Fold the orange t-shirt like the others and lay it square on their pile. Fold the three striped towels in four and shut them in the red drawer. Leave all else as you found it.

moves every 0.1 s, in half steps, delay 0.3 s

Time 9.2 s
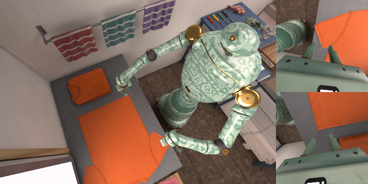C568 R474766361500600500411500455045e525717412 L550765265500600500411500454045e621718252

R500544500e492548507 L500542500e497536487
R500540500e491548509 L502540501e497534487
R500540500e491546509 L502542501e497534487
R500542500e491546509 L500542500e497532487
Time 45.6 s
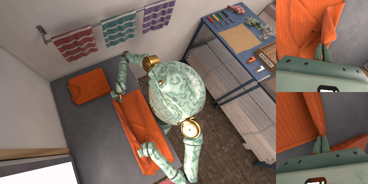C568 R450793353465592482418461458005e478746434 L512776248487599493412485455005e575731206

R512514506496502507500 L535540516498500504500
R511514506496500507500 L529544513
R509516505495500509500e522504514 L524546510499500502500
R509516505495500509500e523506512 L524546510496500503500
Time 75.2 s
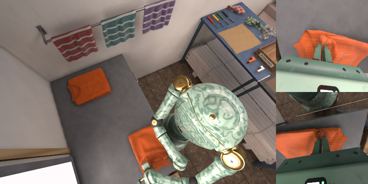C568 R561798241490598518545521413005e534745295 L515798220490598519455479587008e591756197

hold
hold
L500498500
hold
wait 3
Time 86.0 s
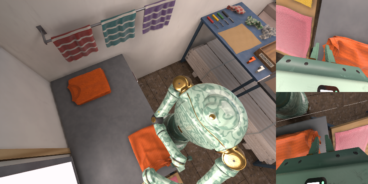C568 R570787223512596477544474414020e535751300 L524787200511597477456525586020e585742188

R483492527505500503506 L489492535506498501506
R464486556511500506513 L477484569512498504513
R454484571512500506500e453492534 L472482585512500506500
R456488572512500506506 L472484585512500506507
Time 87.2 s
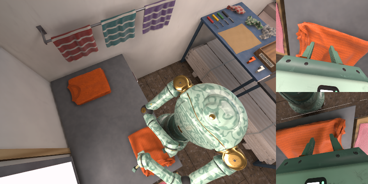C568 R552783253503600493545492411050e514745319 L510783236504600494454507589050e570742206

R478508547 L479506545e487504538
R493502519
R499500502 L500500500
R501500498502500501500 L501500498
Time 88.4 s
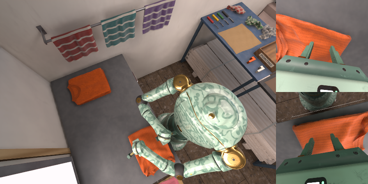C568 R541786274500600500546500411055e505744338 L500786256500600501454499589055e562744224

B500461500
B500473500
B500487500
hold
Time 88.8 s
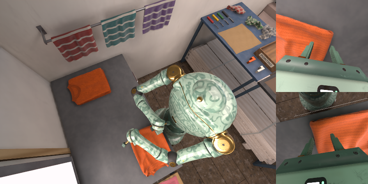C568 R532786292500600500545500411055e496744355 L491786274500600500454500589055e553743241

hold
hold
hold
hold
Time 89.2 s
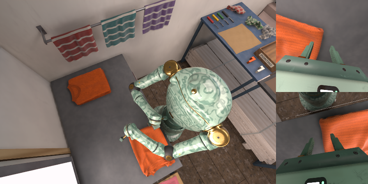C568 R530786296500600500545500411055e495744358 L489786278500600500454500589055e551743244

hold
R505514496496500498500 L505514496496500498500
R508530493491500495497 L509528491491500495497
R509536491489500494500 L509534491488500494500
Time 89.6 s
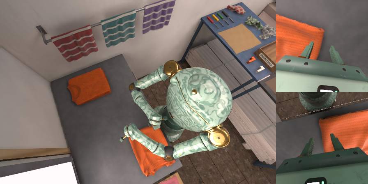C568 R530786296500600500545500411055e495744358 L489786279500600500454500589055e551743244

R507536490489500494500 L507534490489500494500
R506536492491498495500 L506534492493500496500
R503536495 L505534494494500499500
R502536496497500501500 L503534495
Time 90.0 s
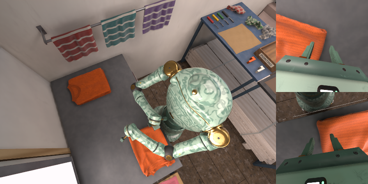C568 R531792295503600494545493411052e500752362 L490791277504600494454507589052e552745246

R504532497e524526510 L502532496
R503520499 L501520498
L502506501
R500500500
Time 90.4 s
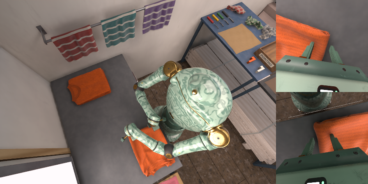C568 R531800294505600491546490412052e505758365 L491799275505599491454511588052e553747247

hold
hold
R500500500 L500500500
R501502498 L500504500
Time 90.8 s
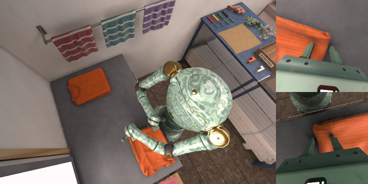C568 R532802294505599491546490412052e506759365 L491801275505599490454511588052e553748248

R501504498 L502504501
R502506501 L503506499
R502506501 L501506498
L500506500
R501504498 L502504501
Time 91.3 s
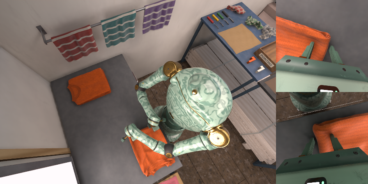C568 R532802293504599491546490412052e506759365 L491802275504599490454511588052e553748248

hold
hold
R500502500500500500500
R500502500500500500494 L501502498501500498494
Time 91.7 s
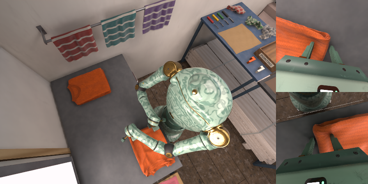C568 R532803293505599491546490412052e507760366 L491802275504599490454511588052e553748248

hold
R500502500 L502502501502500501497
L502504501
R500504500
hold
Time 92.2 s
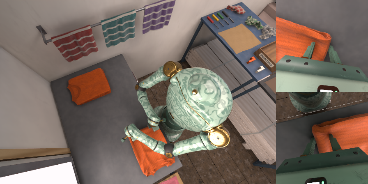C568 R532803293505599491546489412046e507760366 L491802275505599490455511588044e553748248

R500502500500500500493 L500504500500500500495
hold
R500504500502500501500 L502504501
hold
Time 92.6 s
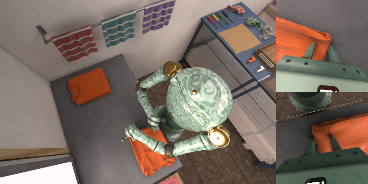C568 R532803293505599490546489412046e507760366 L491802275505599490455511588040e553748248

R499504502502500501493 L502504501503500499493
R500504500
L500506500
hold
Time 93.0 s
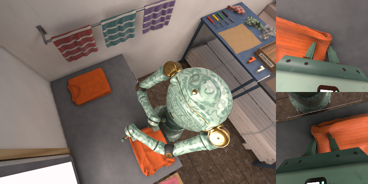C568 R532803293505599490545489412033e507760365 L491802275505599489455512588033e553748248

R499504502502500501493 L502504501502500501493
hold
R499504502
hold
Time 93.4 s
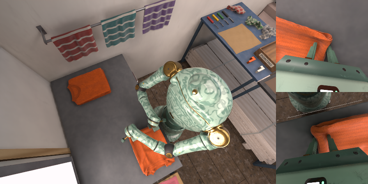C568 R532803292505599490545489412028e507760365 L491802274505599490455511588028e553748247

R499506502502500501492 L502504501502500501492
R500506500
hold
R499504502
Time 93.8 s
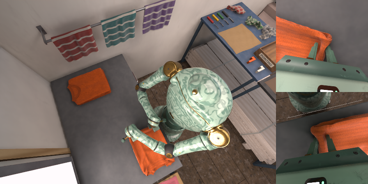C568 R532803292505599490545489412021e507760365 L492802274505599490455511588022e554748247

R499504502502500501492 L501506498501500498491
L501504498
R499506502502500501492 L502504496500500500492
R500506500502500501492 L502506496500498500492
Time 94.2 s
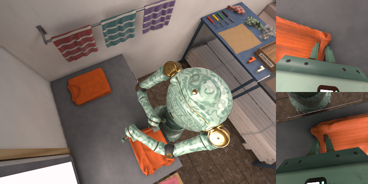C568 R532803292505599490545489411016e507760365 L492802274505599491455511589016e554748247

R500506500502500501494 L502506496500498500494
R500504500500500500494 L502506496500500500494
R500504500500500500494 L502506496
R499506502
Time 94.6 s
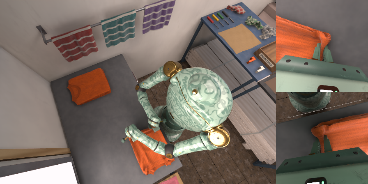C568 R532803292505599490545489411013e507760364 L492802274505599491454510588009e554748247

L500504500
hold
hold
R500500500 L498502499
R501478498504502500500 L500480496502504501500
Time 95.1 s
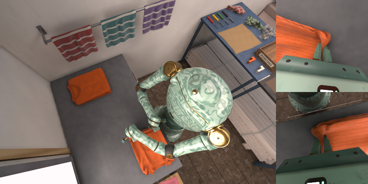C568 R532803292505599490545489411012e507760365 L492802274505599491454511588008e554748246

R503452495508506502500 L502454492505508503500
R504436493507506504500 L504438488507506504500
R506432492507504504500 L506434489505504503500
R507432490506502501500 L506434488504502502500
R509436487506500501500 L507434486504500502500
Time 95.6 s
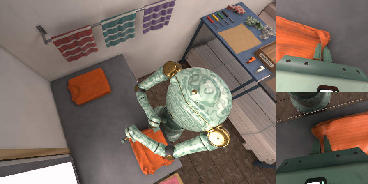C568 R533796291504600493543492410012e502754359 L492795273503600493457508590007e554746242

R508436484e479444453 L508432484504500502500
R508436484504498502500e485442456 L507434483504500502500
R510434485504498502500e486436457 L506432485504498502500
R509434487505498503500e487432460 L508432484504498500500
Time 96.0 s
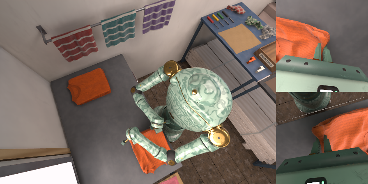C568 R534782288502600497542496409012e496741349 L494781270501600496458504591007e554740234

R507436490506498501500 L508434484504498500500
R504436493506498501500 L507432483505498503500
R500434496507496504500 L504430484507494504500
R499430497511492506500 L504428484509492505500
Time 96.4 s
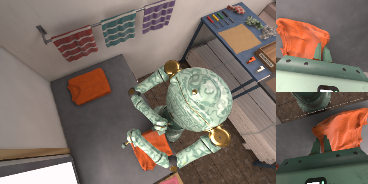C568 R536768285500600500543500410012e493727340 L495767267501600499457501591007e553731227

R497428496512490506500e504418471 L502426483511490506500
R494426495511490506500 L500426482510490507500
R491428495511490506500 L498428483510490507500e507466479
R490432497511490506500 L498430483511490506500
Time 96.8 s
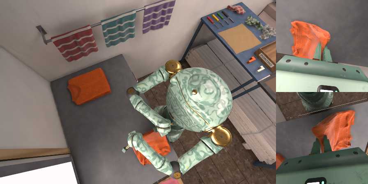C568 R536753284497600506547507412012e492710334 L496752263497600505453495588007e554721220

R490438497510490507500e516412490 L497436480511490506500
R490442497510490507500 L498440481511488506500
R490450497512488508500e522430493 L499452484510488507500
R486458497511484510500e523432494 L498458483511486510500
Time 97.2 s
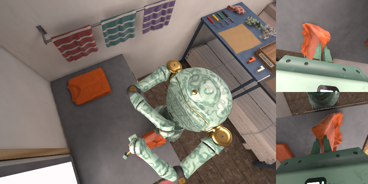C568 R533738283492599513553515417012e494692331 L496737259492599512447485584007e556713216

R483460498510482512500e526434498 L498462481510482512500
R482462500510480512500e528438499 L498462481509478514500
R478464502511478514500e525444504 L500464482509478514500
R476466503509480514500e526450502 L500466482509480514500
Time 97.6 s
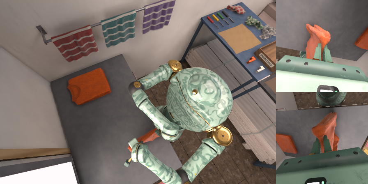C568 R531728282484597519560525424012e499677331 L495727255484597519441475577007e559710212

R486480502507488508500 L499480488507488508500
R496492500503496504500
hold
hold
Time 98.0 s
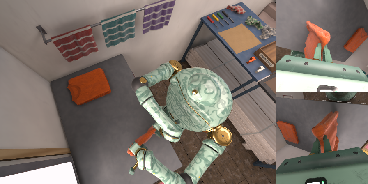C568 R526721282472593523567536435011e504667331 L495720251472594522433465565007e562710209

hold
hold
R504500502
hold
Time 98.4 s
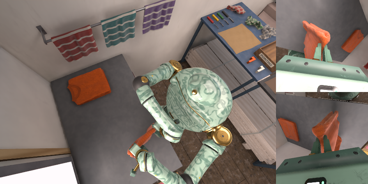C568 R526720282472593523568536436011e504667331 L495720251472593522433464565007e562710209

hold
L502498501
hold
hold
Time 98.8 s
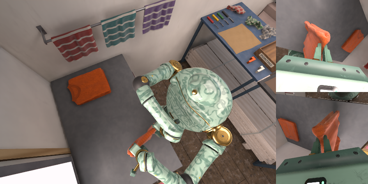C568 R526720282472593523567536436011e504667331 L495720251472593522433464565007e562710209

hold
hold
hold
hold
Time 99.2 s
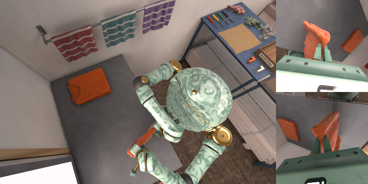C568 R526720282472593523567536436011e504667331 L495720251472593522433464565007e562710209

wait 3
R489486503503490506500e509482505 L501486494503490506500
R478474504508482511500e518464509 L499474484507482513500
R472468506511478514500e521460511 L501468480509478514500
R470470505511478514500e520464510 L501470480511478514500
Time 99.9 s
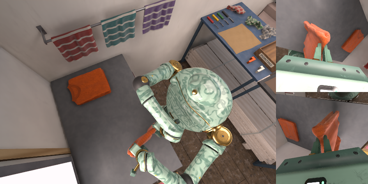C568 R526720282471593523568537436011e505666331 L495719251471593522432464564007e563710208

R469474504511478514500e520468510 L498472481511478514500
R467474503511480514500e517470511 L498474483509478514500
R467476503511480514500e513474514 L499478484509478514500
R467478503509478514500e511478513 L499480484509480514500
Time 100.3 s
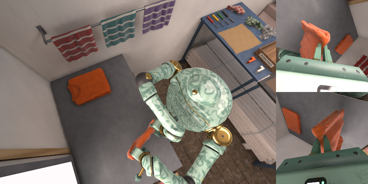C568 R519714283458588524573548451011e509658334 L495713247458588523427452550007e567711205

R467482503511478514500e508484511 L497484485511480514500
R468484501511478514500e504488509 L496484487511478514500
R468486497506478514500e495496509 L495488488507478513500
R468490497503478515500 L495488488504478513500
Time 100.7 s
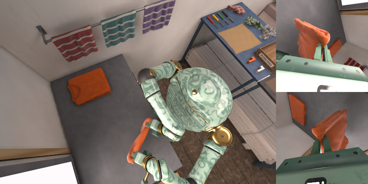C568 R512710284446581522574558467011e511654336 L494709243446581522426442535007e570713203

R466492496502478514500 L495490488502476514500
R465490493500478513500e477512518 L495492488500476513500
R463490492500476513500e478510520 L497492489500476513500
R462492491500476513500e474514520 L497492489498476512500
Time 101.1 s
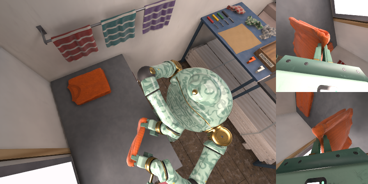C568 R505707283435574516572567482011e509654338 L493706240435574516428433519007e573716202

R462492491500476513500e468524519 L497490489497476514500
R460492490499476515500 L497492489499476515500
R459492488499476515500 L497494489500476513500
R459492488499476515500 L495492488500476513500
